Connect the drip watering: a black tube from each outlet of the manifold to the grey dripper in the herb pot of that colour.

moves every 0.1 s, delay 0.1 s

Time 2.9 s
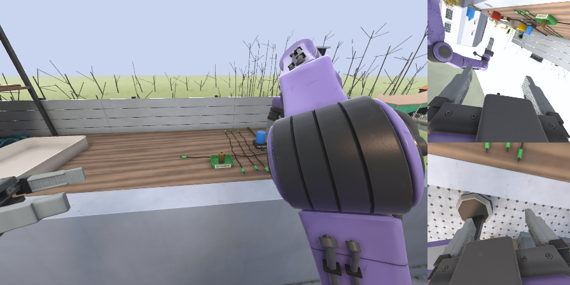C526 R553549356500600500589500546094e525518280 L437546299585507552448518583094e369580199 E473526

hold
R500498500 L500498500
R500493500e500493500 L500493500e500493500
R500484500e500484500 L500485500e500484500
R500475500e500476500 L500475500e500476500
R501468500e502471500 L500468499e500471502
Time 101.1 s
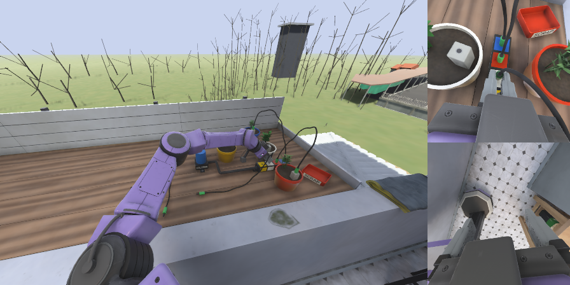C533 R637547226500600500575500434094e557516224 L572623398570570514520500402012e467567344 E541533

hold
L500507500499500502500
L500512500
L500517500499500503500
L499521500499500503500
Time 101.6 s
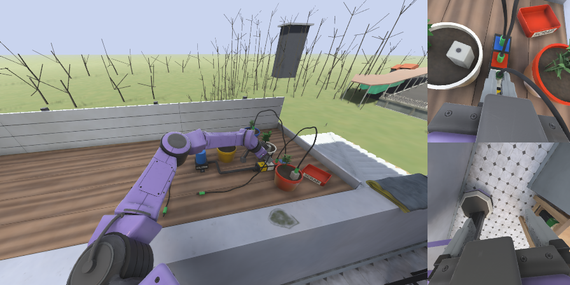C533 R637547227500600500575500434094e557516224 L572624399569571514520500402012e467568344 E541533

L499523500499500504500
L498525500
L499526501498500505500
L500526501
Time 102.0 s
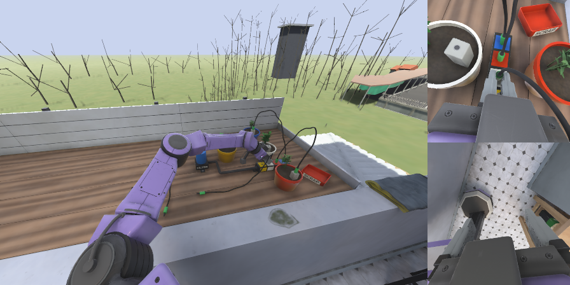C533 R637547227500600501575500434094e557516225 L573625400570570516521502402012e467569346 E541533

L500526501
L499526501
hold
L499523501
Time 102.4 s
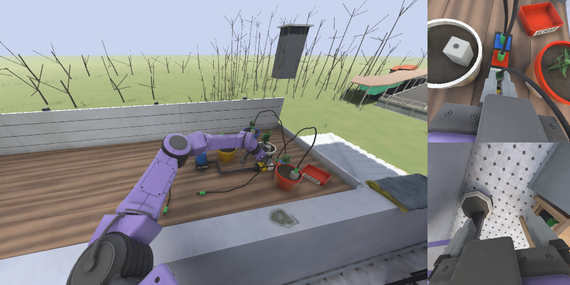C533 R637547227500600500575500434094e557516225 L573626400570570515521501402012e468569346 E541533

L499517501
L500510501498500504500
L500504501498500502500
L500499501
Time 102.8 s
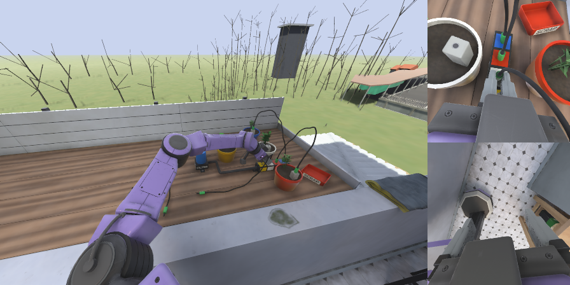C533 R637547227500600500575500434094e557516225 L572626399569571515521501402012e467569345 E541533

L500497501499500500500
hold
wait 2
L500498500
L498499500501500500512
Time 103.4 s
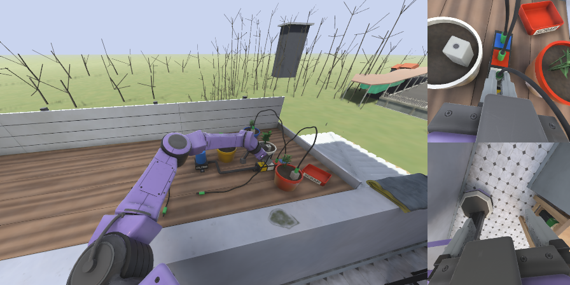C533 R637547226500600500575500434094e557516223 L572626398569571514520499402012e467568344 E541533

L490497498
L479495495500500500508
L466490491499500503500
L458485487498501508500e467474496
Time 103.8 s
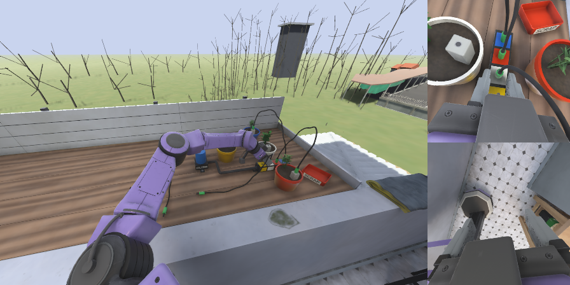C533 R637547226500600500575500434094e557516224 L569625397569571514520500402032e461566344 E541533

L457479483497501514500e476464491
L460476480496501520500e487462488
L463475479495501523500e496462486
L464475479495501525500
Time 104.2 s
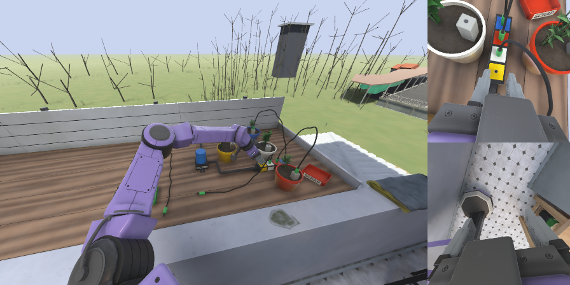C533 R637547226500600500575500434094e557516223 L557619393561578512520500402032e456558342 E541533

L463477478495502526500
L461479478495502526500
L459482476495502526500
L458486476495501526500
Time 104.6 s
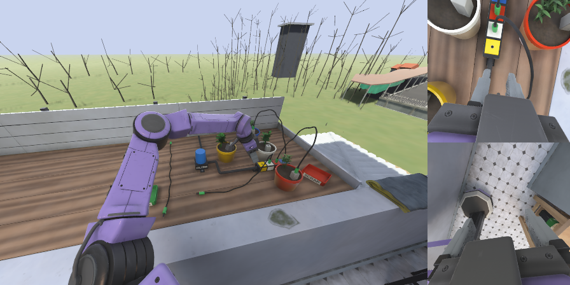C533 R637547226500600500575500434094e557516224 L544611386535593506518500402032e456545336 E541533

L457490475496501526500
L457493474496501526500
L455497474496501526500
L455501473496501526500
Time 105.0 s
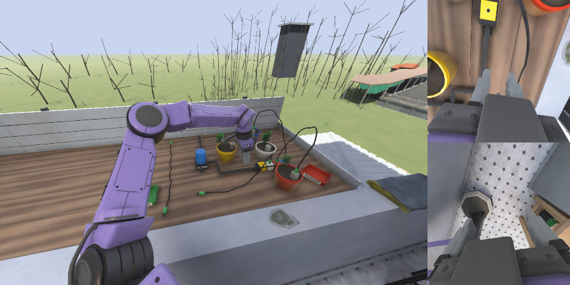C533 R637547226500600500575500434094e557516224 L531608378509600502517500401032e457538332 E541533

L455505474495501526500
L457508474495501526500
L458512476496501526500
L459516476496501526500
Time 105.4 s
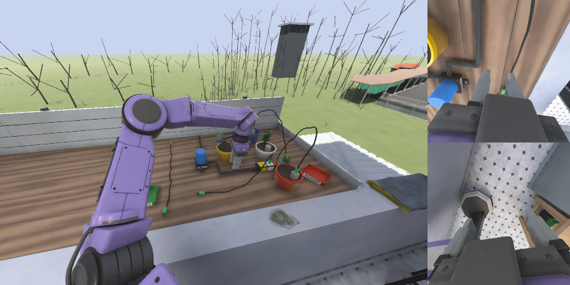C533 R637547226500600500575500434094e557516224 L519609371486599498516500401032e458534329 E541533

L460519477496502526500
L461521478496502526500
L463523479496501525500
L466523480497501524500
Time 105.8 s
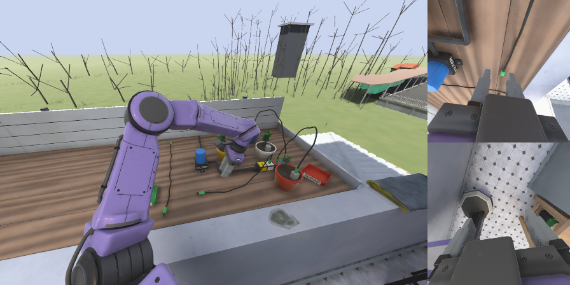C533 R637547226500600500575500434094e557516224 L505615363456590494514500401032e464532326 E541533

L472520483498501520500
L478515487498501516500
L487509492
L493505496
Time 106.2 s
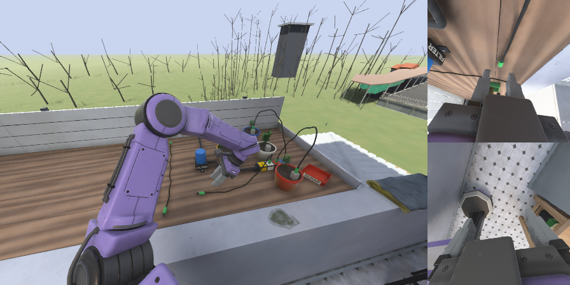C533 R637547226500600500575500434094e557516224 L497621358439579492513500401032e469533326 E541533

hold
hold
hold
hold
L495505499
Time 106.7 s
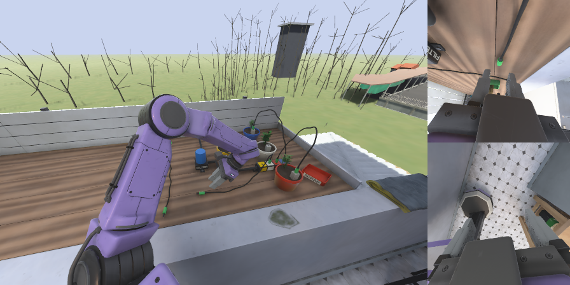C533 R637547226500600500575500434094e557516224 L495622357436577492513500401032e470533326 E541533

L488511498
L480519497500499500500
L475524496
L477526496
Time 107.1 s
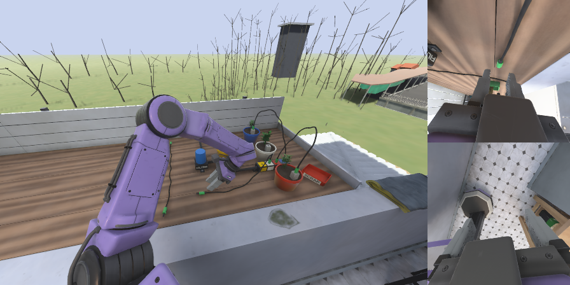C533 R637547226500600500575500434094e557516224 L491626356436577491513500401032e468534327 E541533

L481525496e494507507
L488521498
L493517499
L497511499
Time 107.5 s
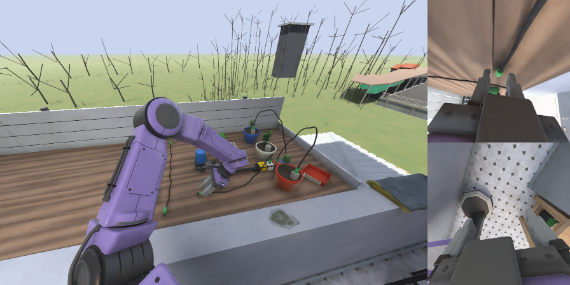C533 R637547226500600500575500434094e557516224 L486634355436577491514500401032e466536329 E541533

hold
L499502500
hold
L499500500500500500468
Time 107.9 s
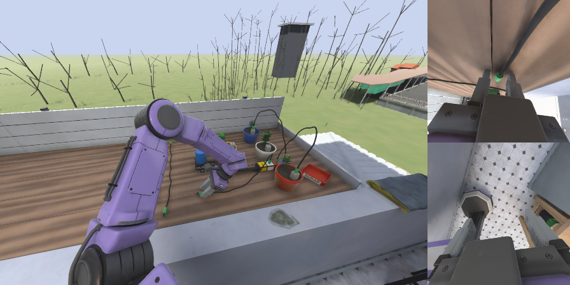C533 R637547226500600500575500434094e557516224 L485636355436577491514500401032e466537330 E541533

hold
hold
hold
hold
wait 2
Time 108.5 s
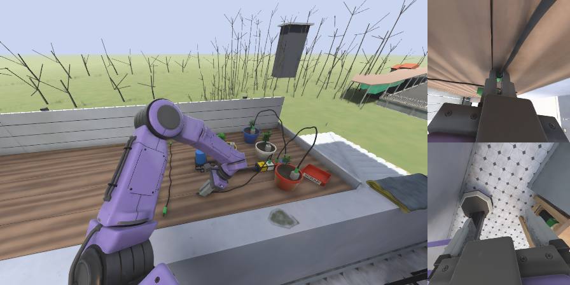C533 R637547226500600500575500434094e557516224 L485636355436577491514500401012e465537330 E541533

L505490503
L509479506501499499500
L517464515501499494500
L522455523502498489500
L526448533502498483500
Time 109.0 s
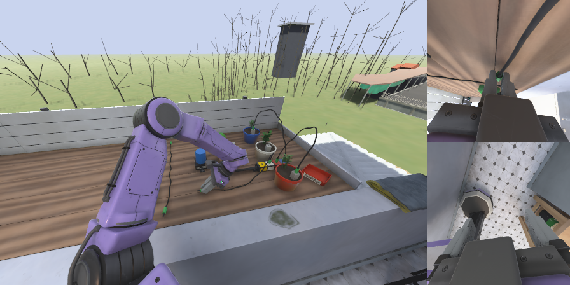C533 R637547226500600500575500434094e557516224 L487631357437578491514500401012e465535328 E541533

L527446539503498479500
L528445542504498476500
L530447543504498475500
L533450542505497475500
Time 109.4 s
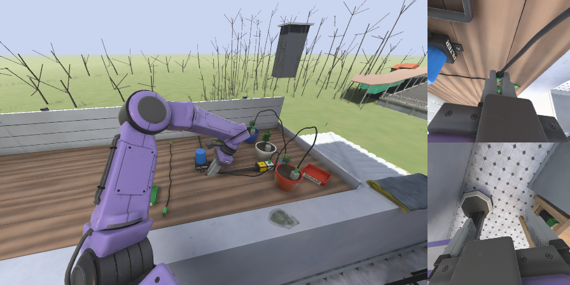C533 R637547226500600500575500434094e557516224 L496614368455589492516500401012e459531326 E541533

L536455541505497475500
L539462539505497475500
L543468537505497474500
L547476534506497474500
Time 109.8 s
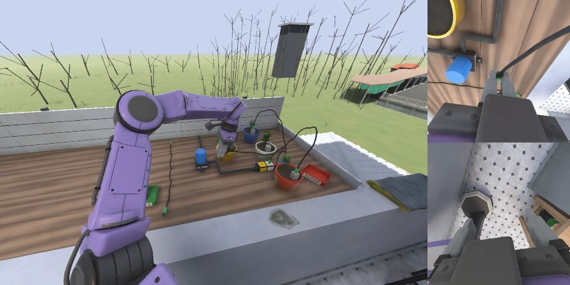C533 R637547226500600500575500434094e557516224 L506599381480598496519500402012e456532327 E541533

L551482532506497474500
L554488530506497474500
L557493528506497474500
L559497527506497474500
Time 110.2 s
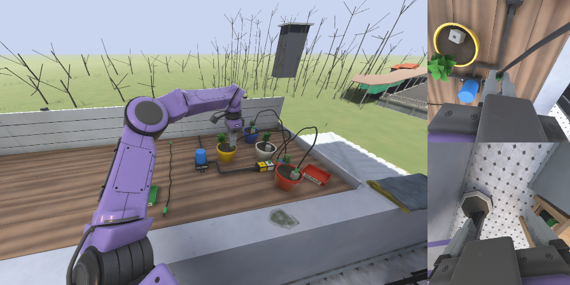C533 R637547226500600500575500434094e557516224 L524592393511599502523500403012e459539332 E541533

L560499526507497474500
L560499526507497474500
L561498526507497474500
L561498526507497474500
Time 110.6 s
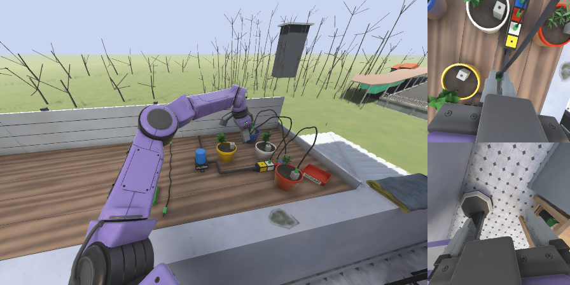C533 R637547226500600500575500434094e557516224 L542591401537592510526500403012e463546336 E541533

L560498526507497474500
L559499525508497474500
L556500523507497475500
L547503518506497479500
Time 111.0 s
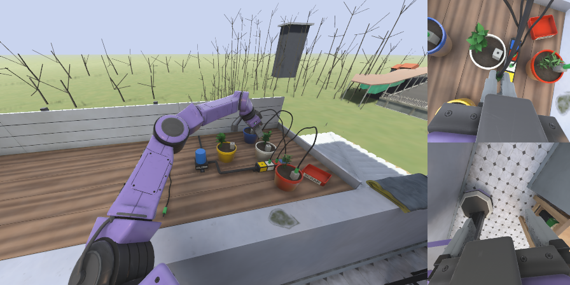C533 R637547226500600500575500434094e557516224 L558590408558580517528500404012e469552338 E541533

L537506512505498484500
L523506506504499490500
L512505503
hold
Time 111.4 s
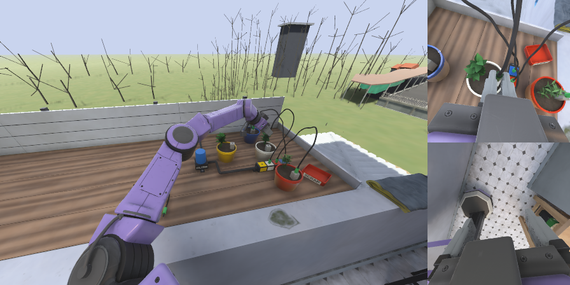C533 R637547226500600500575500434094e557516224 L571592414572565523530500405012e474560340 E541533

L501501500500500499500
hold
hold
L501510499
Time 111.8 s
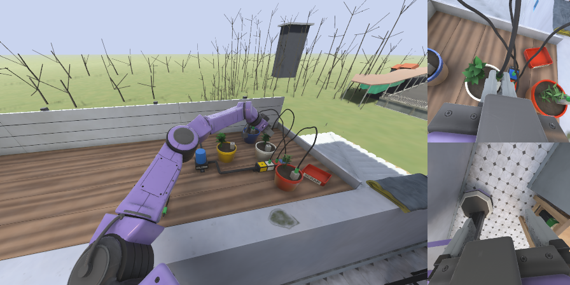C533 R637547226500600500575500434094e557516224 L572592414573564523530500405012e474560340 E541533

L502519498
L502530498
L502533499
L501530499
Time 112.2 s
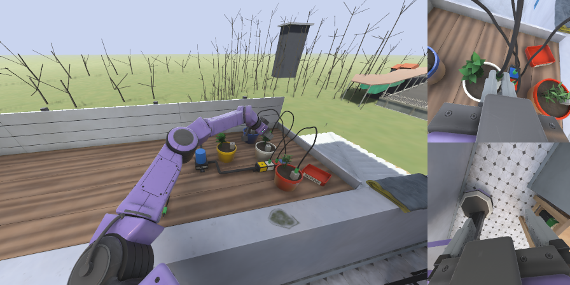C533 R637547226500600500575500434094e557516224 L573599414573564523530500405012e473563341 E541533

L501523499
L500513499
L500507500
L500504500499500500500
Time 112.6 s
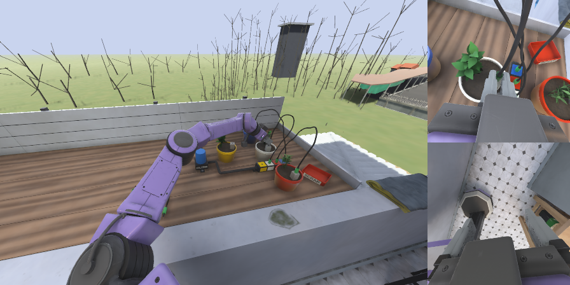C533 R637547226500600500575500434094e557516224 L573604413573564524530500405012e473565342 E541533

hold
hold
hold
L501507500
L500512500499500502500
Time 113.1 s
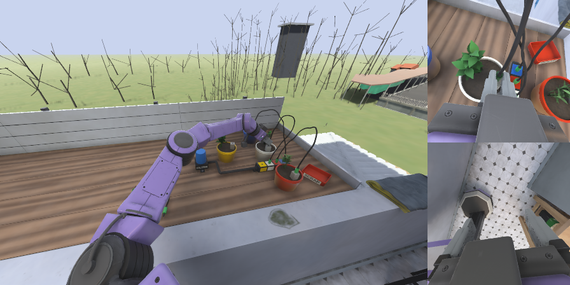C533 R637547226500600500575500434094e557516224 L573605414573564523530500405012e473565342 E541533

L500517500499500503500
L500522499
L500524499498500504500
L499525499
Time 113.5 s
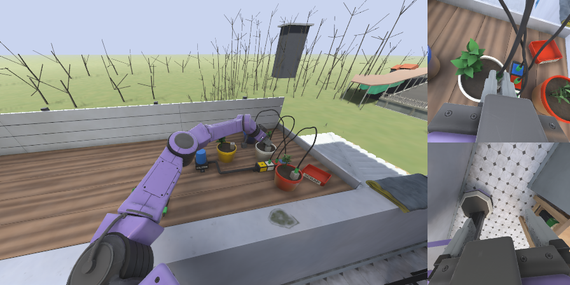C533 R637547227500600500575500434094e557516225 L573606414573563524531501405012e473566343 E541533

L500526499497501505500
L501526500
L501527500
hold
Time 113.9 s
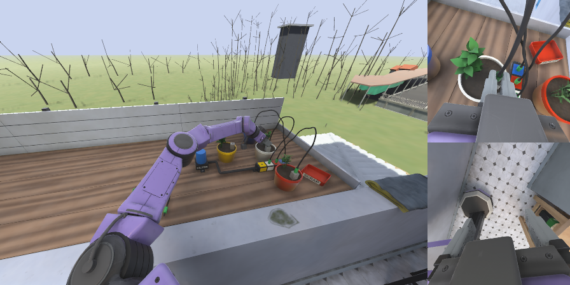C533 R637547227500600500575500434094e557516225 L573607415574563525531501405012e473567344 E541533

L500524499
L500522499
L500517500497501505500
L501511500497501504500
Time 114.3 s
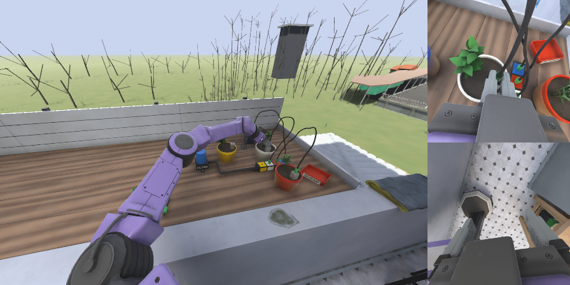C533 R637547227500600500575500434094e557516225 L573608415574563525531501405012e473567344 E541533

L501504500498501503500e504495498
L501499500498500501500e502493498
L501498500499500501500
hold
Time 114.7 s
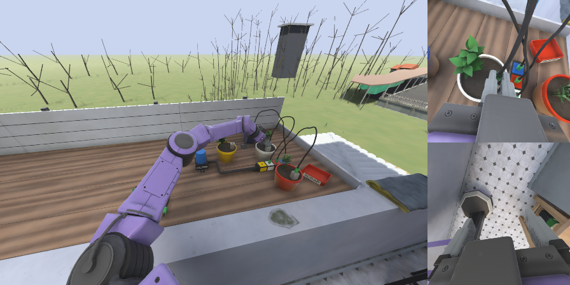C533 R637547226500600500575500434094e557516224 L573607414573564523530500405011e473565342 E541533

hold
hold
hold
L500499499
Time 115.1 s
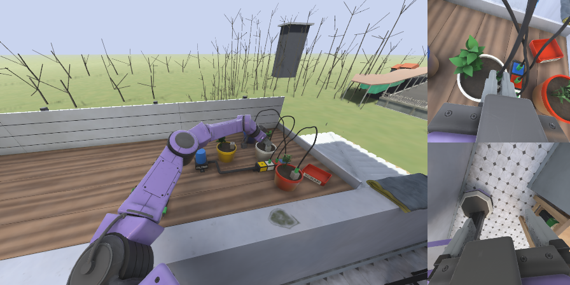C533 R637547226500600500575500434094e557516223 L573607413573565523531500405011e473565342 E541533

L499500499500500500513
L491498496
L479495493500501500500
L464490490499503502500
L453485488499506504508
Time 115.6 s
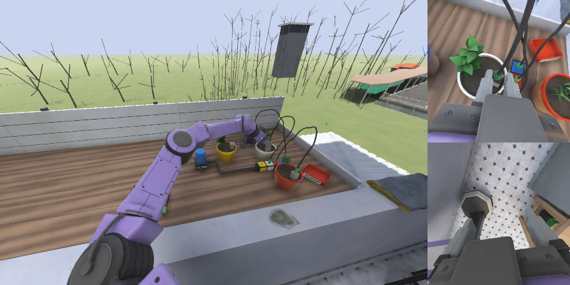C533 R637547226500600500575500434094e556516224 L569606412573565523531500405024e466562342 E541533

L447480487498510509500
L444476488497514513500
L444474488497517516500
L443473490497519517500
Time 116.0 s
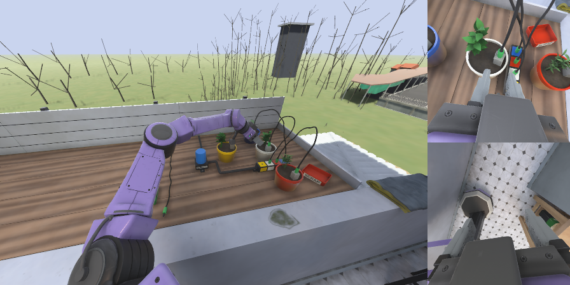C533 R637547226500600500575500434094e557516223 L556601409570570517523500403032e457558342 E541533

L442473490498519517500
L441473492498519518500
L441475493499519518500
L440477495500519518500
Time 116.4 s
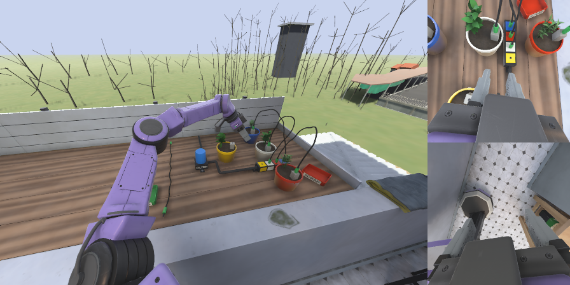C533 R637547226500600500575500434094e557516223 L535592406556583501501500400032e453551339 E541533

L440480497501519518500
L439483500502519517500
L438486503503519517500
L438489506504519517500
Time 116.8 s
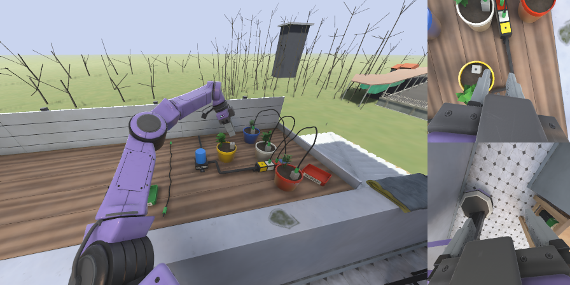C533 R637547226500600500575500434094e557516224 L519586405541591493483500401032e453548338 E541533

L437491508505519517500
L437494510506519517500
L436496513507519517500
L436499515508519516500
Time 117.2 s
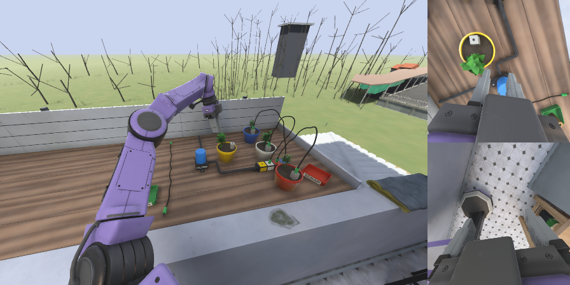C533 R637547226500600500575500434094e557516224 L500583407523597491463500407032e453546337 E541533

L436503517509518516500
L438506519509518515500
L440510520510518515500
L443513522510519514500
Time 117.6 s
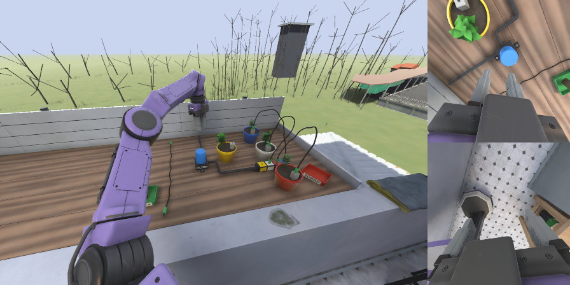C533 R637547226500600500575500434094e557516224 L480584412505600497446501416032e449545336 E541533

L446516523511519514500
L448520524512519513500
L450523525513518512500e468504494
L453527526514518511500
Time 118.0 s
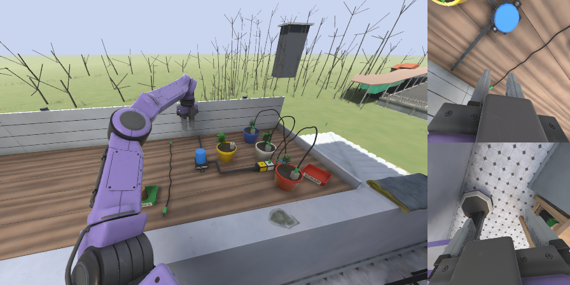C533 R637547226500600500575500434094e557516224 L462588419491599509429500429032e441545335 E541533

L456531528514518511500
L459535529515518510500
L461538530515518509500
L463539530515519508500
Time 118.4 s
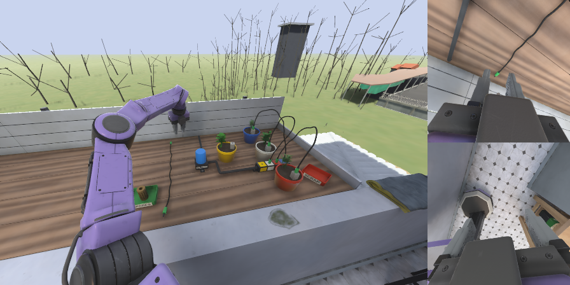C533 R637547226500600500575500434094e557516224 L447598427482595526417500444032e431548333 E541533

L464540530516519507500
L464540530516518507500
L466540529517518506500
L468538528516517505500
